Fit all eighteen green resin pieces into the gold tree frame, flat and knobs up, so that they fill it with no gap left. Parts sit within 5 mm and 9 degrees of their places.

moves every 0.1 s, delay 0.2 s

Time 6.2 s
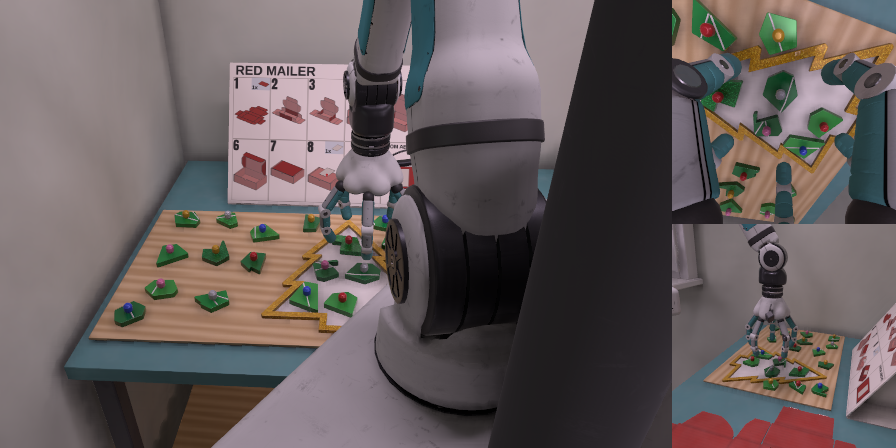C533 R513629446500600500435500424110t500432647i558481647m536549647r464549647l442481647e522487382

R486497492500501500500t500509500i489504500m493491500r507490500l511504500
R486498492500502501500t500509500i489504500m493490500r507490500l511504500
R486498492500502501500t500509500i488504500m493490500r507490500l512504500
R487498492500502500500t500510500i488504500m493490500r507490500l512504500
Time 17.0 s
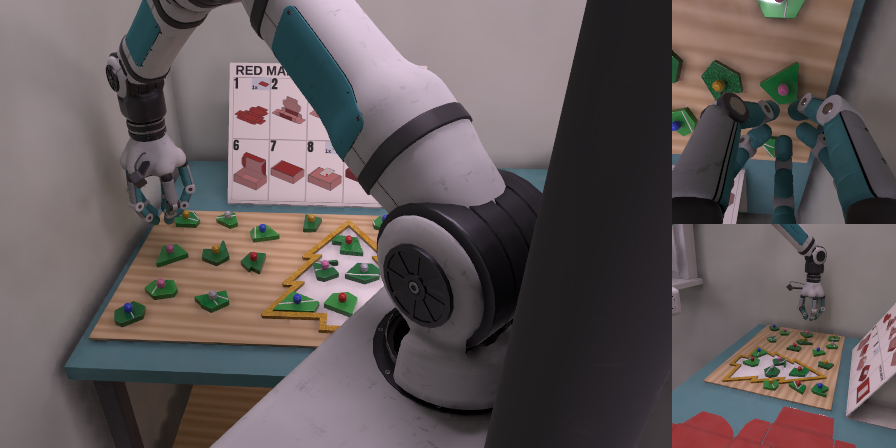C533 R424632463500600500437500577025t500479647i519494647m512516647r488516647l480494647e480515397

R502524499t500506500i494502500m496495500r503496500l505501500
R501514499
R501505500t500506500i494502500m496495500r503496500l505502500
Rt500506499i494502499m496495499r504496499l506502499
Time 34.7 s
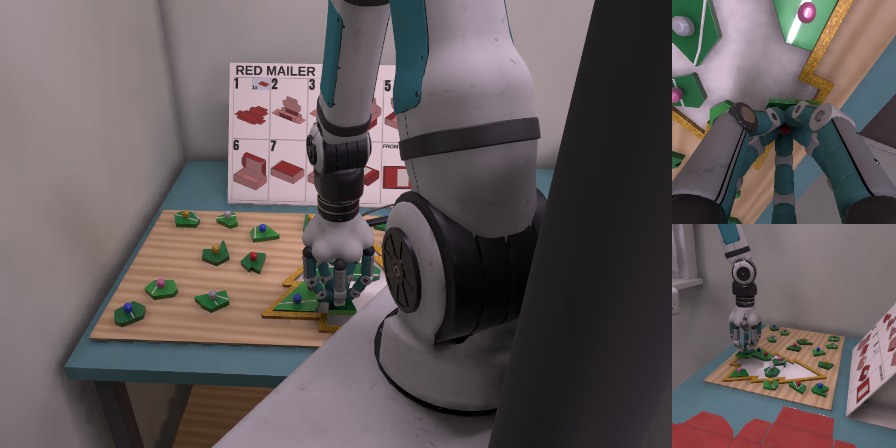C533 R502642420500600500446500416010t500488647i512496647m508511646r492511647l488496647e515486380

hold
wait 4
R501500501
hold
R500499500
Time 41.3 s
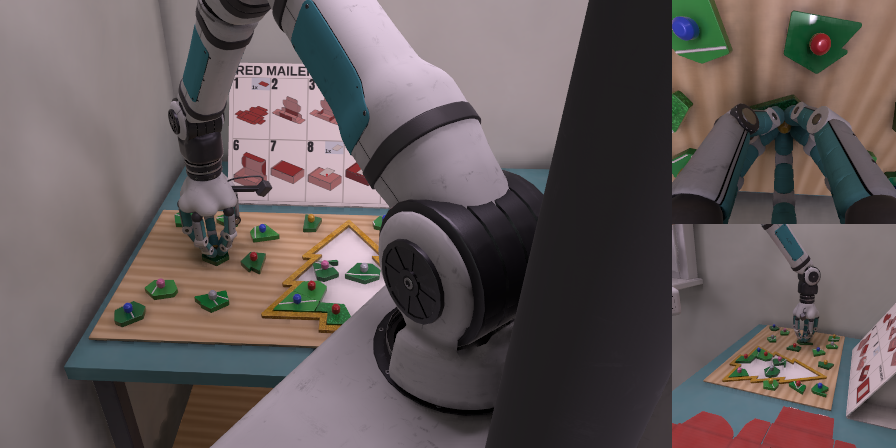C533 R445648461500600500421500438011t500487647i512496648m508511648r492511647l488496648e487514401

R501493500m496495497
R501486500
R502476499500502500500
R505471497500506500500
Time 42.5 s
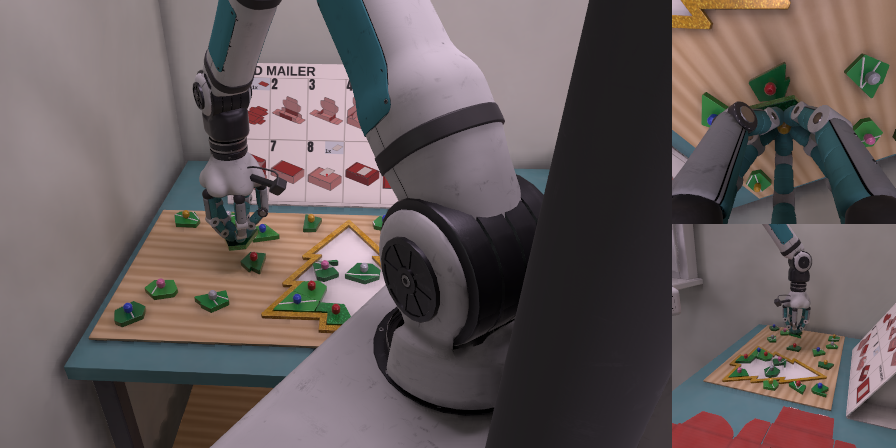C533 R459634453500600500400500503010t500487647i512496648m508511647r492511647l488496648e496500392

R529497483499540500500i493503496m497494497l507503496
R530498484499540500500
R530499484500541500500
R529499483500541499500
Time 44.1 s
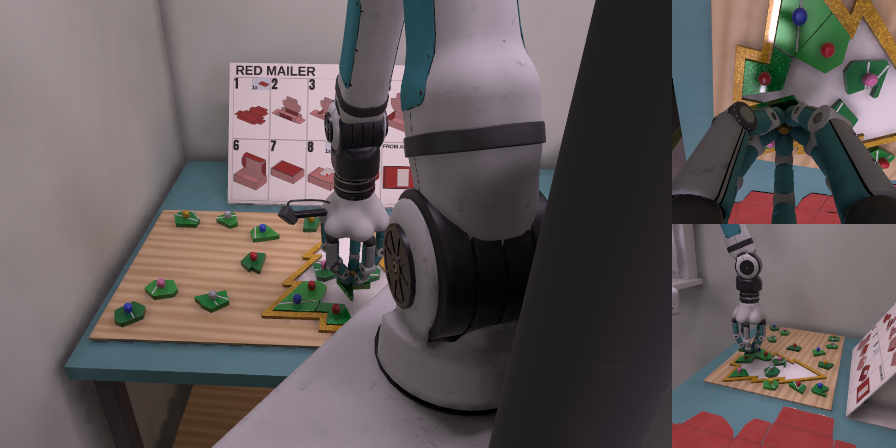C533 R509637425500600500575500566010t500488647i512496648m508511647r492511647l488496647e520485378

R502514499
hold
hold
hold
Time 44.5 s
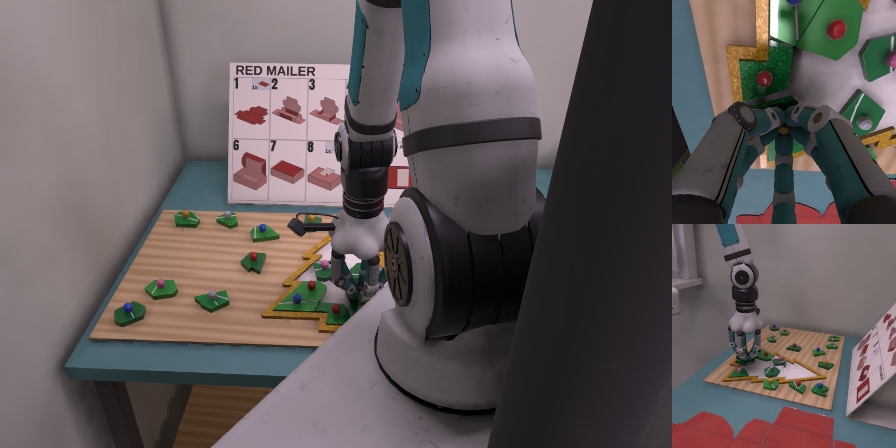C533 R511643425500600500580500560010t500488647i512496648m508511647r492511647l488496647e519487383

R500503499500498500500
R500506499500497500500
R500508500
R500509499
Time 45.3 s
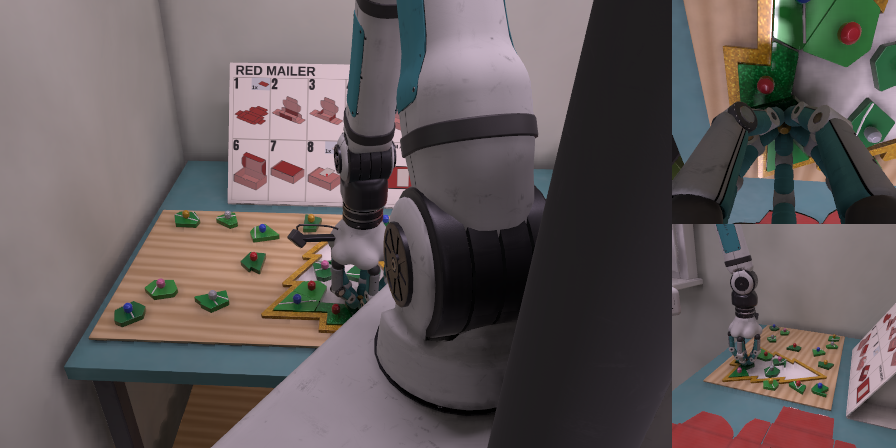C533 R511647424500600500578500562010t500488647i512496648m508511647r492511647l488496647e518490387

R500500499t500503498r503494496
hold
hold
R501500500
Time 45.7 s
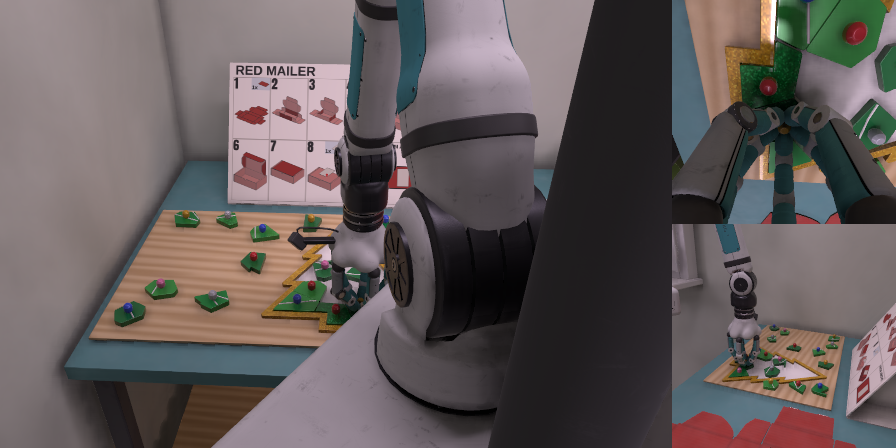C533 R511648423500600500578500562010t500487646i512496648m508510647r492511647l488496647e518490387

Rt500502499i494502497m497496497r502496498l505502497
Rt500501500i498501499m499499499r501499499l502501499
Rt500499500i501500500m500501500r500501500l499500500
R500499499500499500500m501501500
Rt500499500i501500500r499501500l499500500
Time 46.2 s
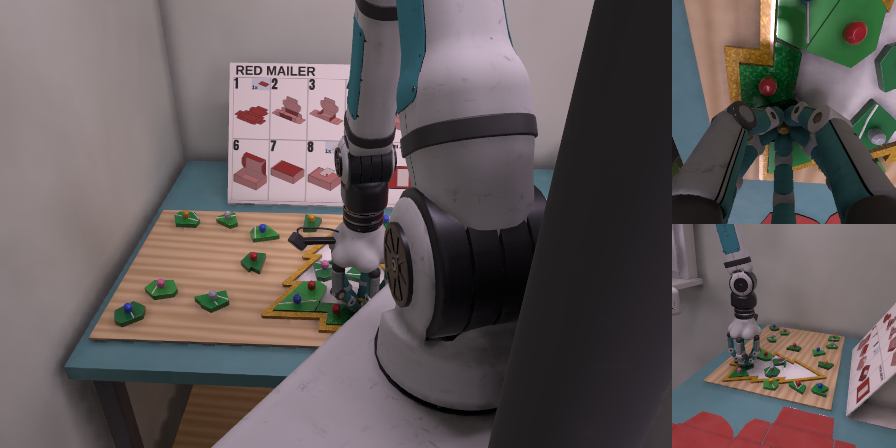C533 R511648424500600500578500562012t500487647i512496648m508511647r491511647l487496648e518490387

Rt500499500i501500500m501501500
Rt500497500i503499500m502502500r498502500l497499500
R501498500t500496500i504499500m502503500r498503500l496499500
R501494500t500497500m502503500r499502500
R501487499i503499499l497499499
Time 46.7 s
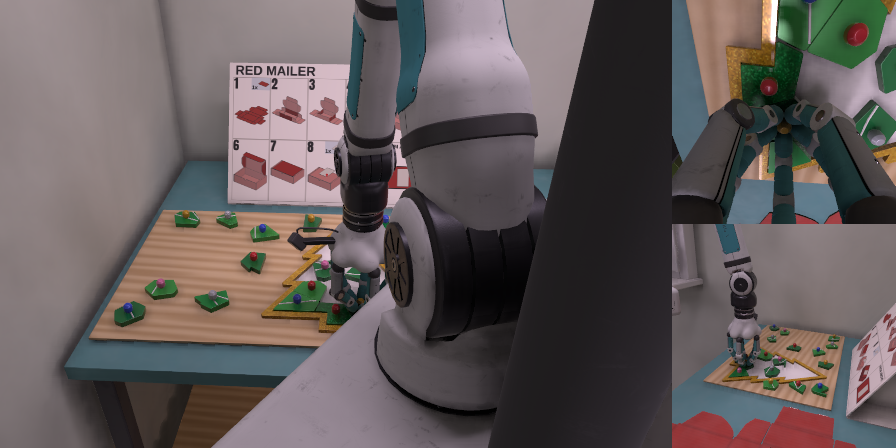C533 R511647423500600500578500563017t500484647i515495648m510513647r490513647l485495648e518490387

R500479500i501499499l499499499
R501471505500499500500t500497500i503499499m501502499r499502500l498499499
R502467510500496500500l498499500
R504474517500493500500
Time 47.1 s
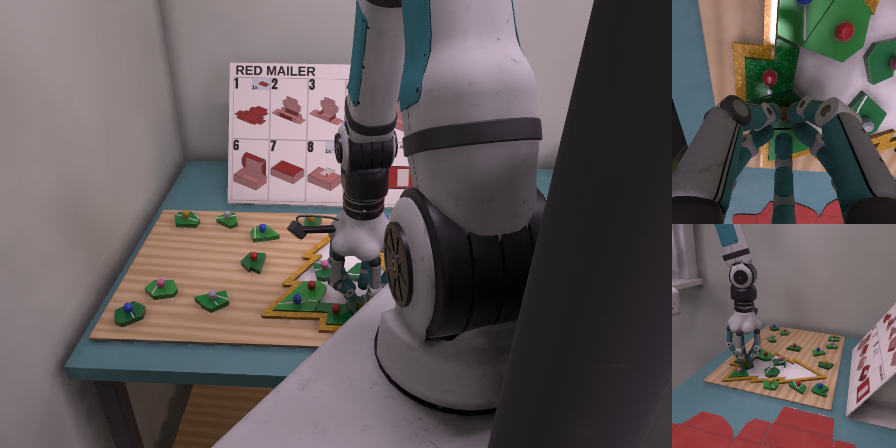C533 R511641424500600500578500563020t500482647i517494647m511515647r489514647l482494647e519487382

R505485523499491500500r499501500
R506494531499488500500
R507499536500485500500
R507504533500486500500
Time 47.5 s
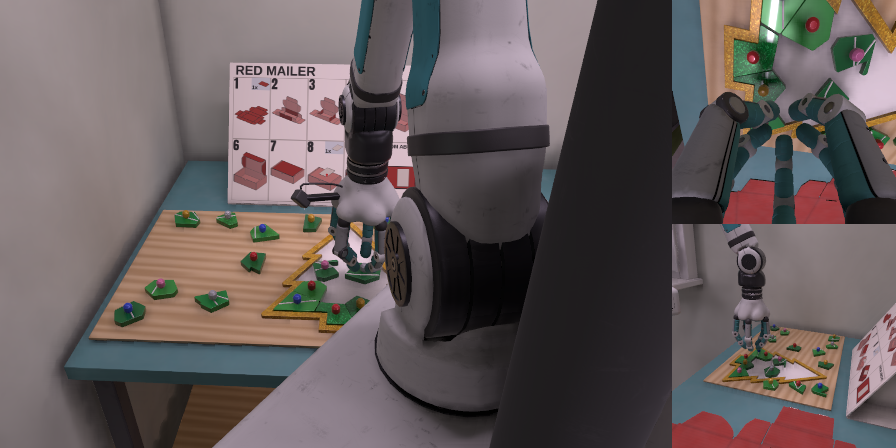C533 R512632432500600500570500571025t500479647i520494647m512517646r488516647l481494647e522484376

R505505527500489500500
R504498519501492500500
R503489513501495500500
R502490506501497500500
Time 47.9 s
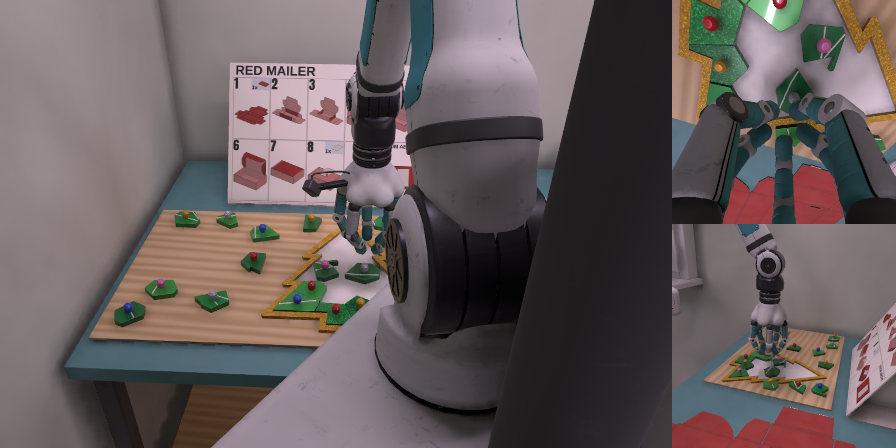C533 R514633445500600499555501583025t500479647i520494647m512517646r488516647l481494647e522488385

hold
hold
R497514499
R495528497
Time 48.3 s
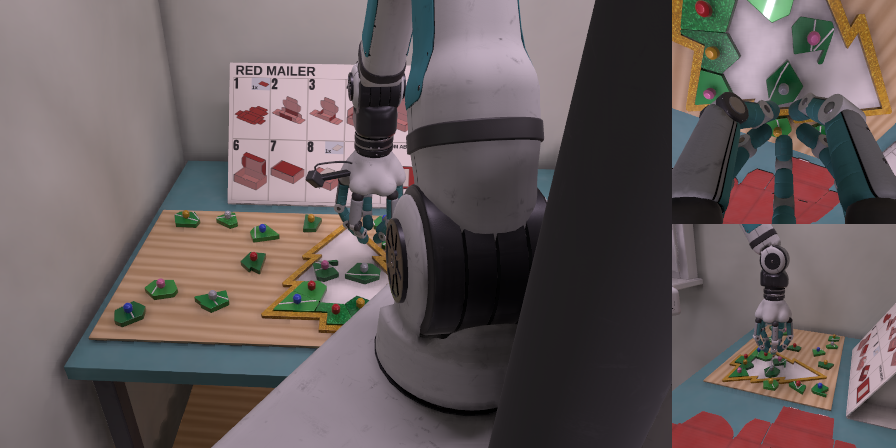C533 R515630448500600500552500585025t500479647i520494647m512517646r488516647l481494647e523488385

R496536497
R497534498t500502500i498500500m499499500r501498500l502501500
R499524498500500500500t500505500i495501500m498496500r503496500l505502500
R500513498
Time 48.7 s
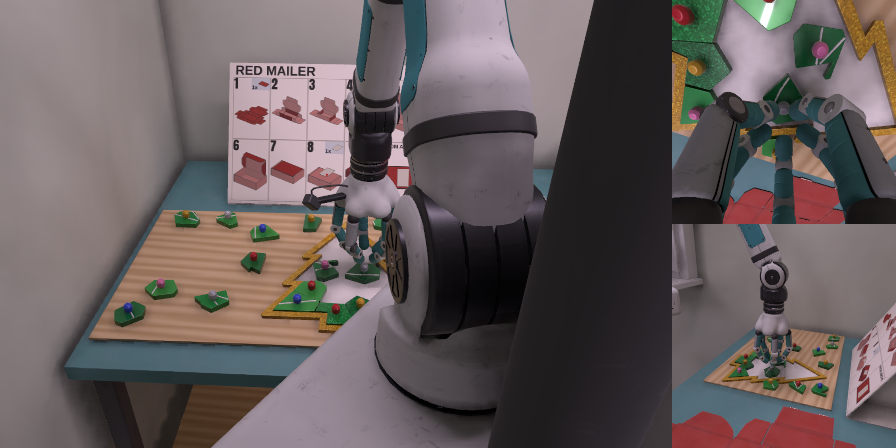C533 R513644447500600500552500585025t500480647i520494647m512517646r488516647l481494647e521495394

R500505499t500505500i495502500m497496500r504495500l505502500
Rt500505500i495502500m497496500r504495500l506502500
Rt500505500i495502500m497496500r504495500l506502500
Rt500505500i495502500m497496500r504495499l506502499
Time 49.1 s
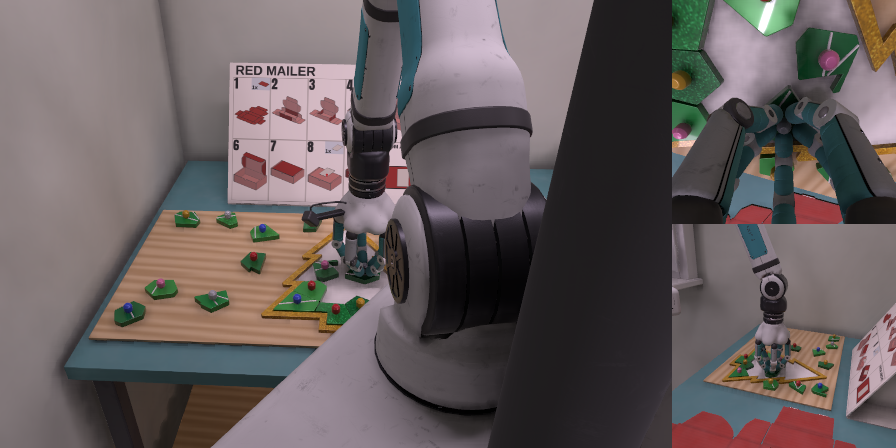C533 R513648447500600500552500585015t500485647i515495647m510513647r491512647l486495647e520497397

Rt500501499i498501499m499499499r502497498l503501498
Rt500504497i493502496m496496497r505493495l507502496
Rt500505497i493502495m496495496l508502495
R501499499l507502496
R501494499
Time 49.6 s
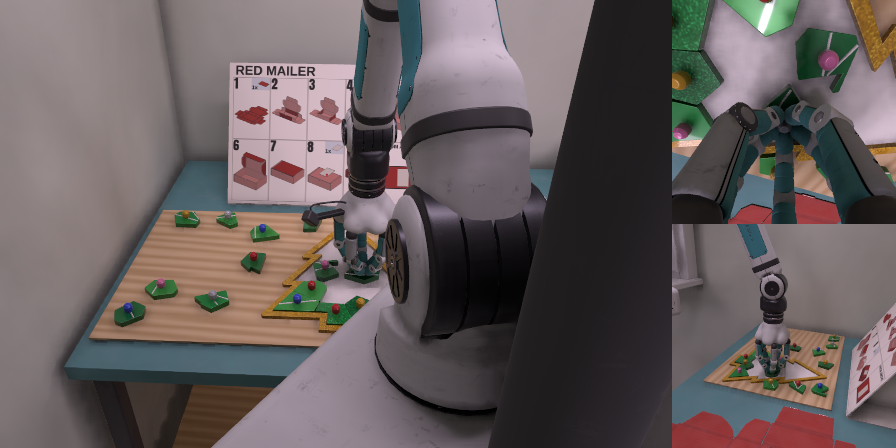C533 R513648447500600500552500585010t500487647i513496647m508511647r493510648l488496647e520497397

R500486499m497496497
R498475497500498500500
R496469493500496500500
R489474484500490500500
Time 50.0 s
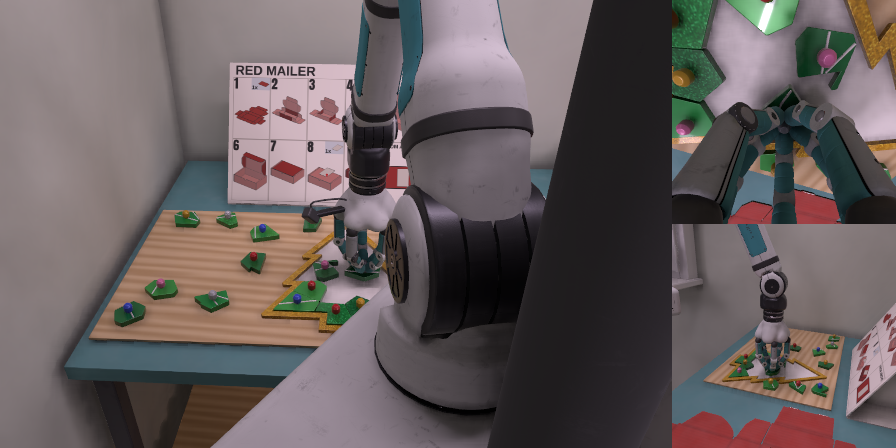C533 R513645447500600500552500585010t500487647i513496647m508511646r493510648l488496647e520495395

R482485475500484500500
R479498471500482500500
R480507472500483500500
R487516481499488500500
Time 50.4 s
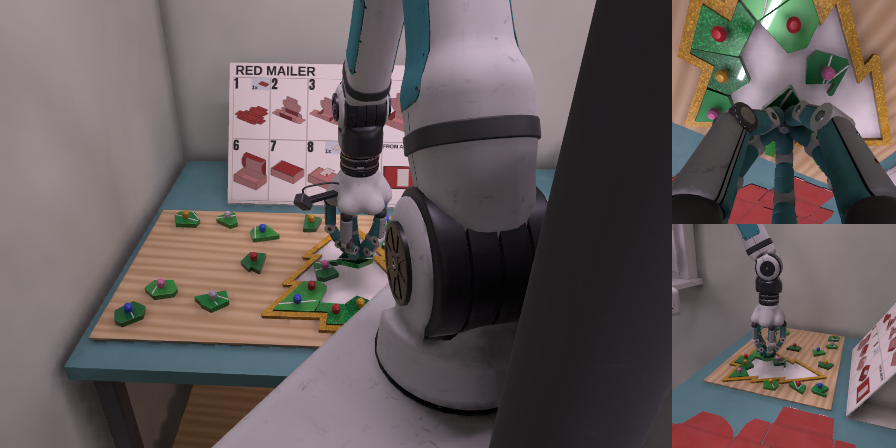C533 R507635439500600500536500593010t500487647i513496647m508511646r493510648l488496647e518488383

R494521491499494500500
R499515497
R500505499
hold
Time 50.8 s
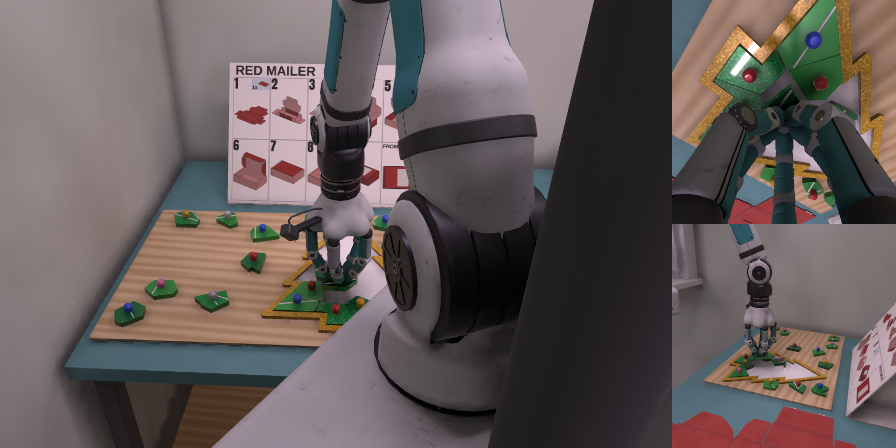C533 R502641433500600500522500597010t500487647i513496647m508511646r493510648l488496647e515489386

hold
R501503499
R502506499
R501508499
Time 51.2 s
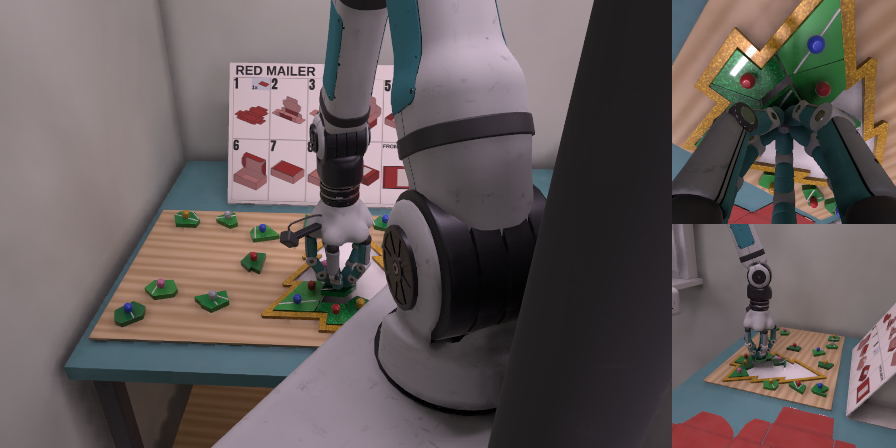C533 R502643432500600500522500598010t500487647i513496647m508511646r493510648l488496647e515490387

R500508499
R499507498
R499504497501499500500
R499502498
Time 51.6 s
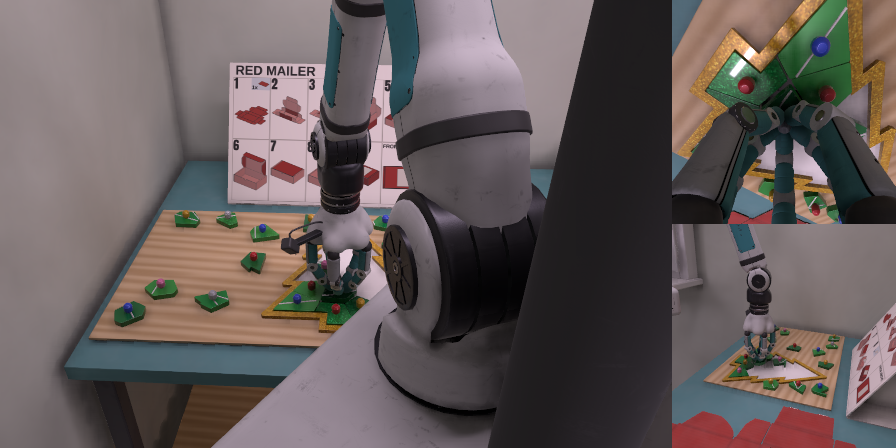C533 R502647432500600499522501597010t500487647i513496647m508511646r493510648l488496647e514492390

R500501498
hold
hold
hold
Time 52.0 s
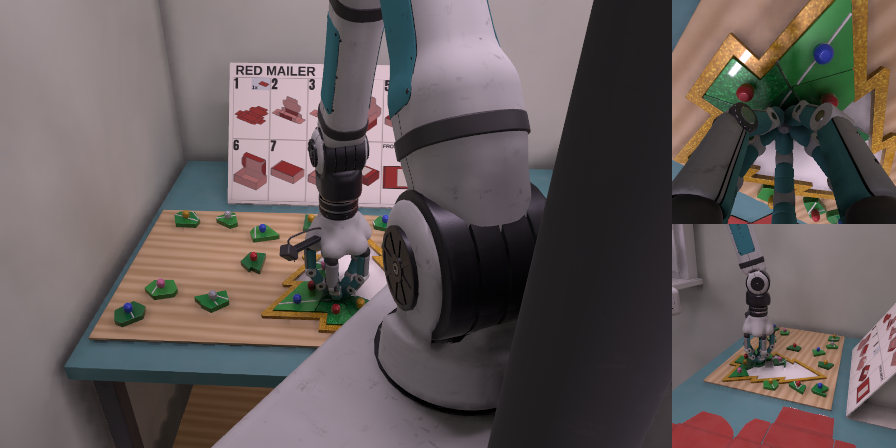C533 R502648431500600500521500598010t500487647i513496647m508511646r493510648l488496647e514493390

hold
Rt500504498i495501498m498497498r503495497l505502498
Rt500501499i498500499m499499499r501498499l502501499
Rt500499500i501500500m500501500r500501500l499500500
hold
Rt500499500i501500500m501501500r499501500
Rt500499500l499499500
R501498500t500497500i503499500m502502500r498503500l497499500
R501494500t500496500i504498500m503504500r496505500l495498500
R501486499m502503500r497504499
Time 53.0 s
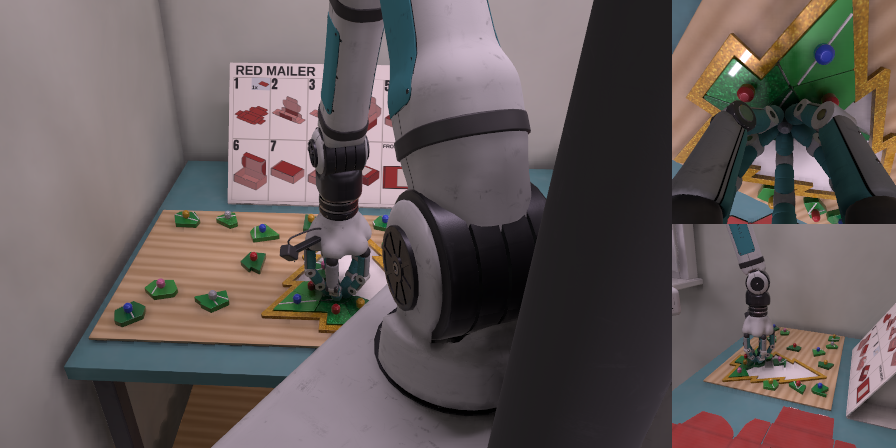C533 R502648431500600500521500598014t500485647i515496647m509513647r492512648l487496647e514493390

R500479500t500500499i500500499m500501500r499500499l499500499
R495471504500499500500t500498499i502499499m501502500r499501499l497499499
R490468508500498500500t500497500r498501500
R483475513500496500500l497499500
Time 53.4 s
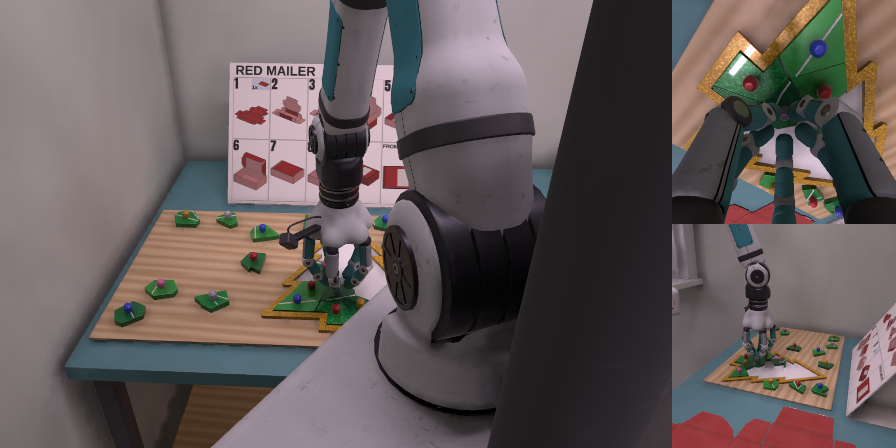C533 R502641432500600500521500598020t500483647i517494647m511515647r489515647l483495647e515490386

R477486518499494500500r499501500
R469493526499491500500
R463495531500490500500
R460496532500490501500
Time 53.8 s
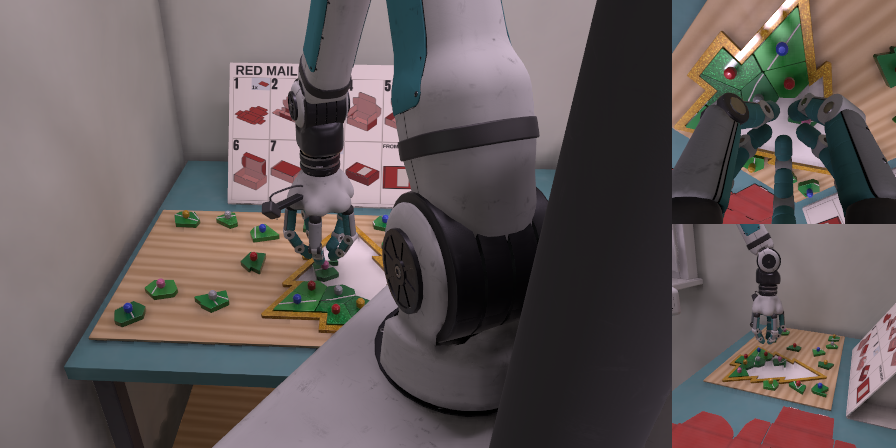C533 R493632438500600500514500599025t500480647i519494646m512517646r488516647l481494646e514487381

R460496532500489501500
R461497532500489501500
R460497532501490500500
R460498532501490500500
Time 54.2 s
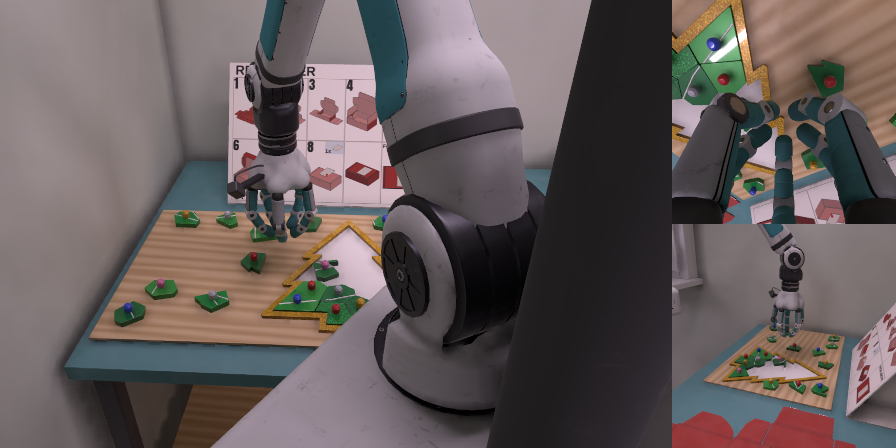C533 R476631452500600499498501600025t500480647i519494646m512517646r488516647l481494646e506493388

R461499532500489501500
R461500532500489501500
R461501532501490501500
R460502531501490501500
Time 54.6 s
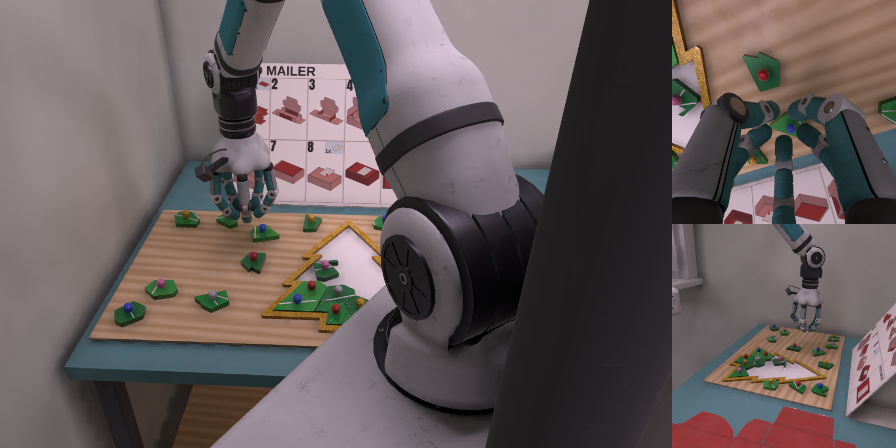C533 R459630466500600499482501598025t500480647i519494646m512517646r488516647l481494646e498502396

R461502531501489500500
R461503532501489500500
R461503531500490501500
R467505527500491501500
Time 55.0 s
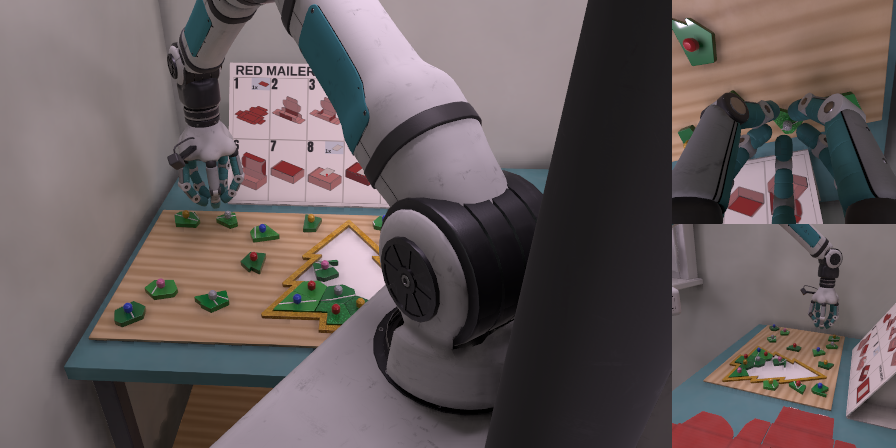C533 R441631480501600500467500594025t500480647i519494646m512517646r488516647l481494646e489516404

R473504522501493501500
R481496515501495501500
R487487510501497501500
R494489505501498500500
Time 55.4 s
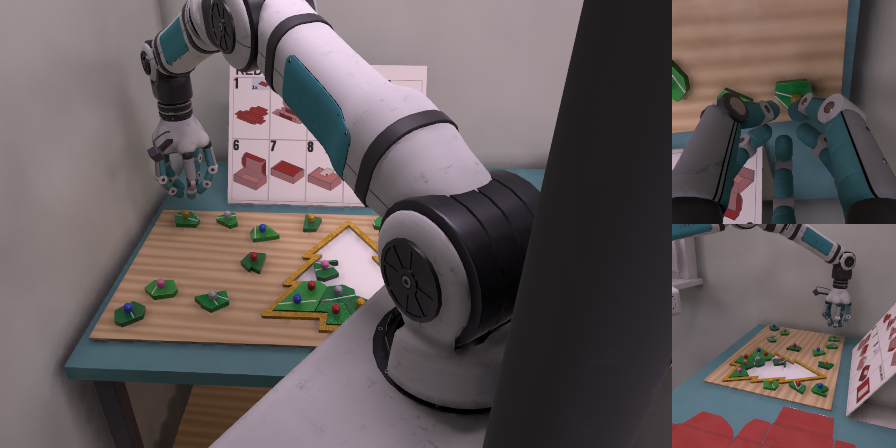C533 R427633491500600499456501590025t500480647i519494646m512517646r488516647l481494646e481536411

R499495501
hold
hold
hold
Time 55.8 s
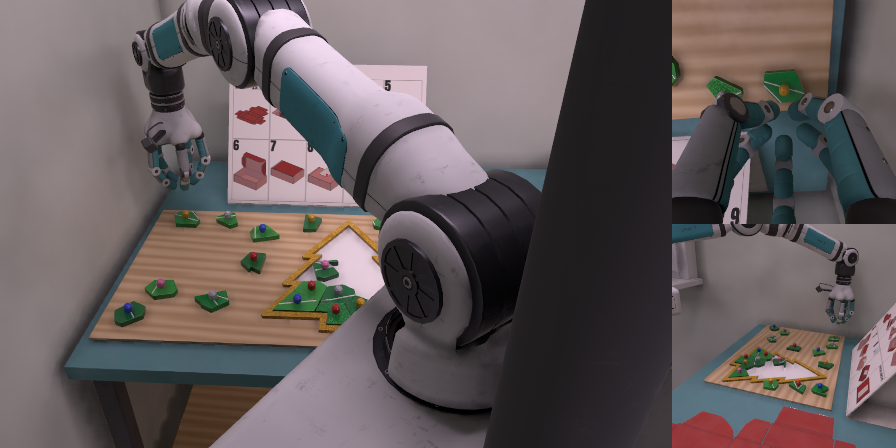C533 R425630493500600500454500589025t500480647i519494646m512517646r488516647l481494646e480541411

R500514497
R500528495
R500536494
R500533496t500502500i499500500m499499500r501499500l501500500
R500524498t500506500i496501500m497496500r503496500l504501500
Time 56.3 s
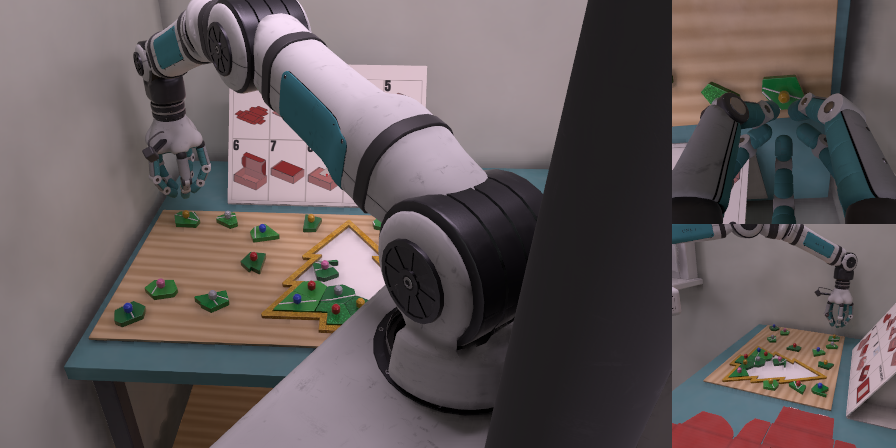C533 R425636492501600500454500589025t500480647i519494646m512517646r488516647l481494646e479543412

R501513499
R501505499t500506500i496502500m497496500r503496500l505502500
Rt500506500i496502500m497496500r503496500l505502500
Rt500506500i496502500m497496500r503496500l505502500
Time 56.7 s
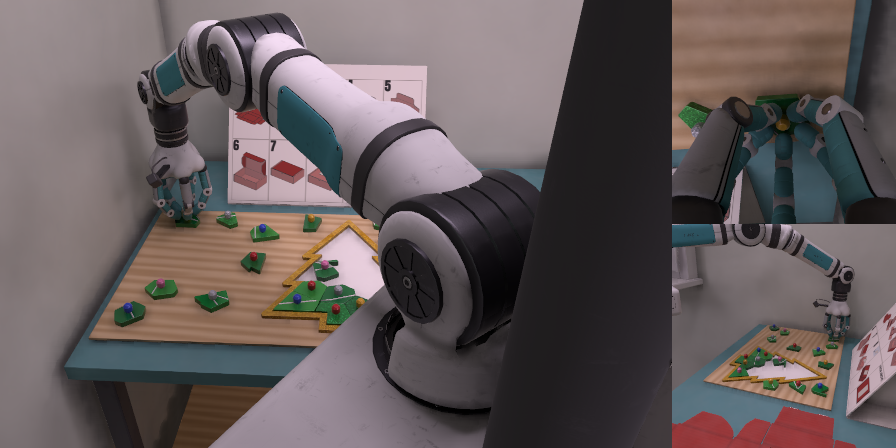C533 R425648491500600500454500589017t500485647i516494646m510514647r490513647l484495647e478548413

Rt500502499i496501500m497496500r502497500l505502500
Rt500500499i495501500m500499499r500500499l505502500
Rt500502499i499500500m498498499r502498499l502500499
Rt500507497i495502497m496494496r505494496l506502496
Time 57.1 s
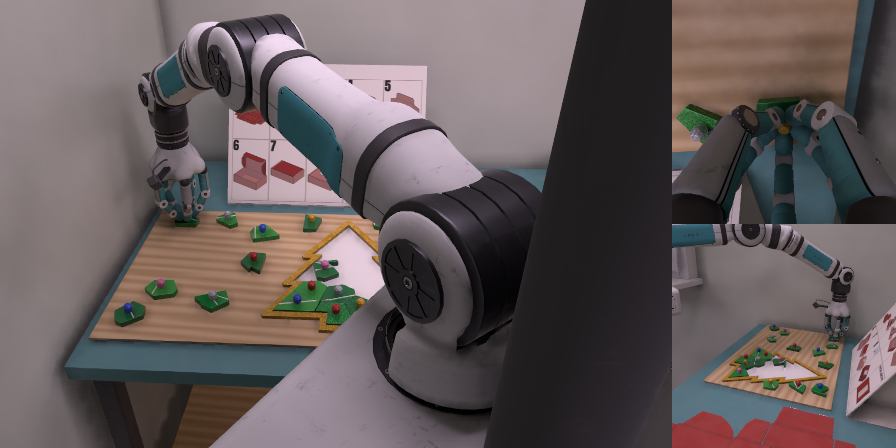C533 R425648491500600500454500589011t500488648i513496647m508512648r492511648l487496647e478548413

R501499499t500508497i495502496m495493496r505493496
R501493499l507502496
R501486499t500506497
R503475498
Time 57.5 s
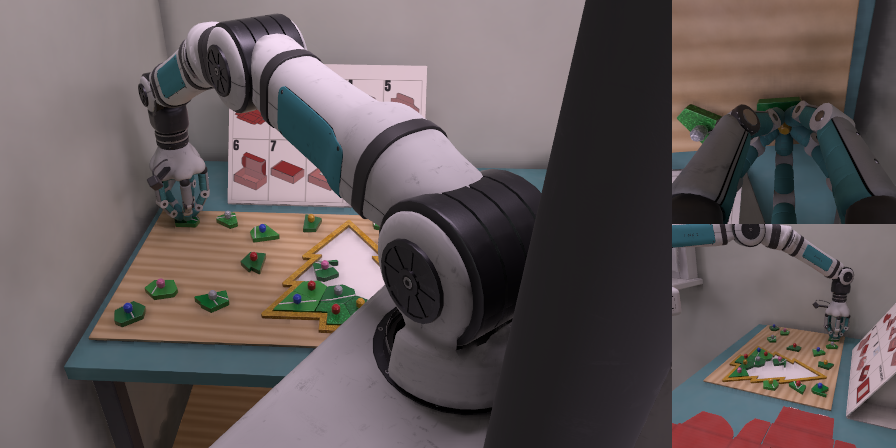C533 R425647491500600500454500589010t500489647i512496646m508511647r492511647l488497647e478548413

R507469496500499501500
R517474489500496500500
R528485482500493500500
R539492475500491500500
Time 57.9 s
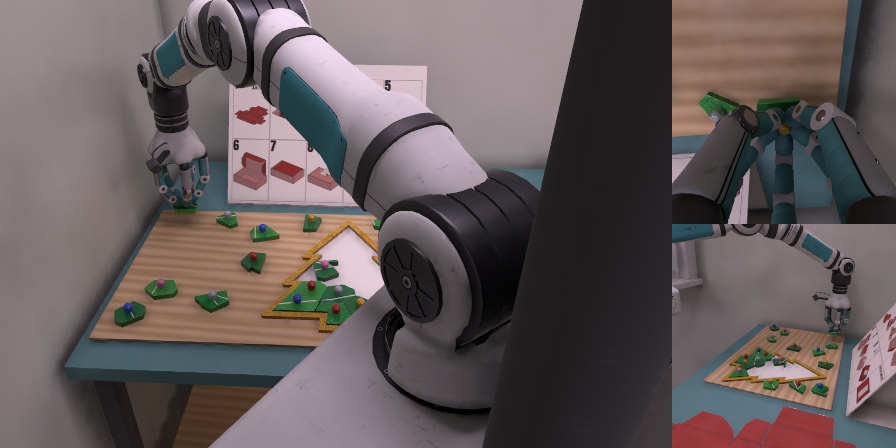C533 R427638490500600500453500588010t500489647i512496646m508511647r492511647l488497647e480540411

R547494471500490500500
R550495469499489500500
R551495468499489499500
R551496468499489499500
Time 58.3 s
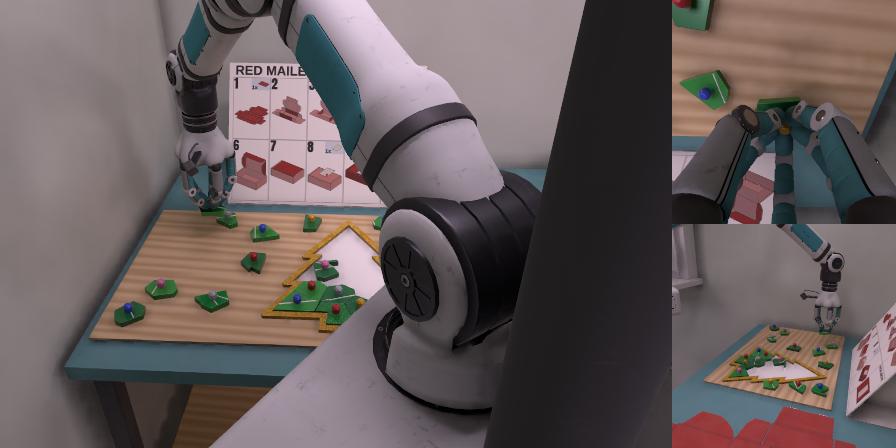C533 R444634480499600501441499581010t500489647i512496646m508511647r492511647l488497647e488520406

R551497467500489499500
R551498467500489500500
R551499468499488500500
R551500468499488499500
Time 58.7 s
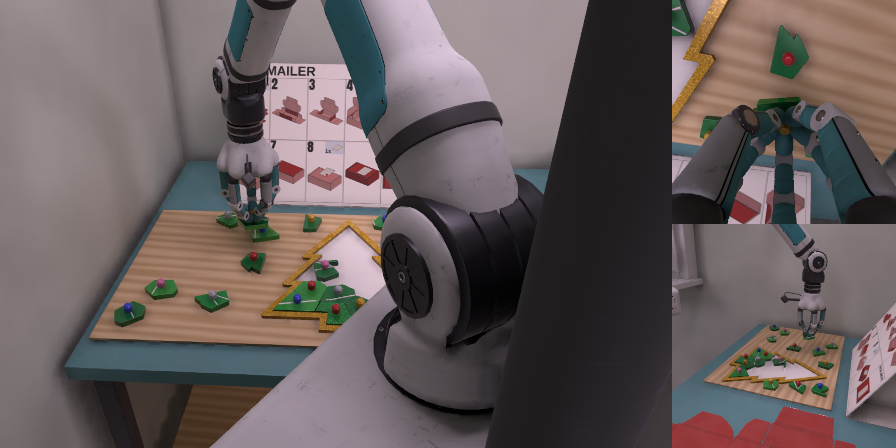C533 R465633466500600501428499570010t500489647i512496646m508511647r492511647l488497647e498504398

R551501468500489499500
R551502468500489499500
R551502468499489499500
R551503468499489500500
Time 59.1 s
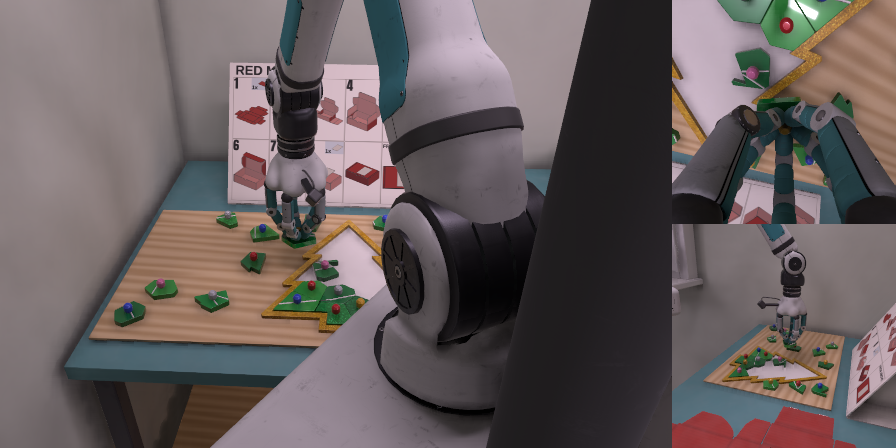C533 R490634451500600501416499554010t500489647i512496646m508511647r492511647l488497647e511492389

R550504468500489500500
R544505472500490499500m494494496
R535507477500492499500
R521514486500495499500
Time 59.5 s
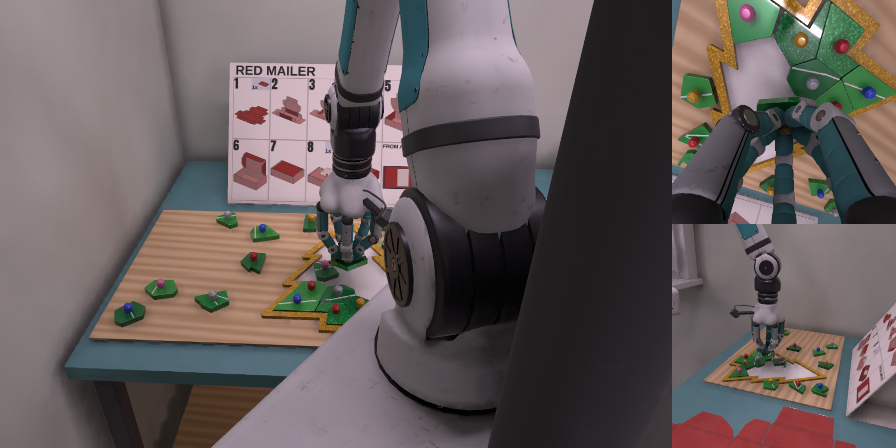C533 R509636439499600500409499542010t500489647i512496646m508511647r492511647l488497647e519488385

R510520494
R503515498
hold
R500500500500500500500
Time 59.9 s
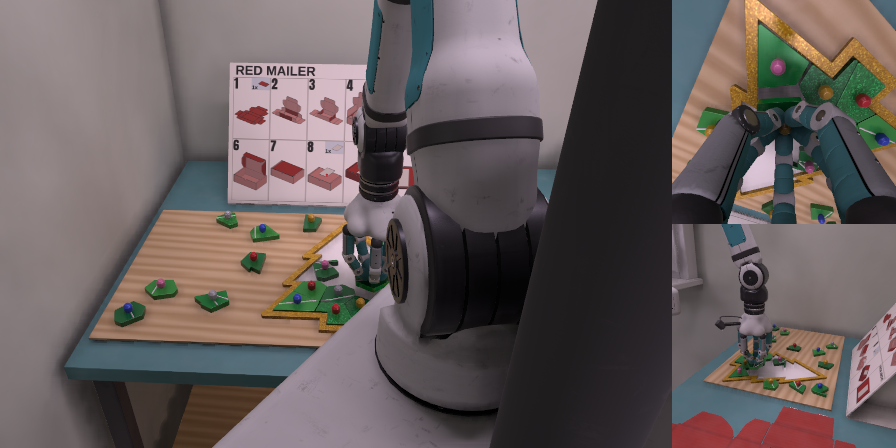C533 R517643434500600500407500536010t500489647i512496646m508511647r492511647l488496647e522490387

hold
hold
R501502499500498500500
R502506499500497500500
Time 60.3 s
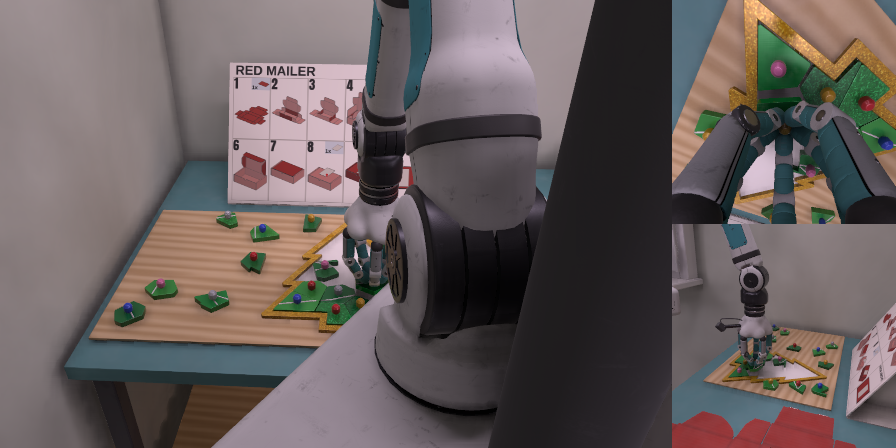C533 R517643434500600500407500536010t500489647i512496646m508511647r492511647l488496647e522490388

R501508499500498500500
R501508499
R501507498
R502504497
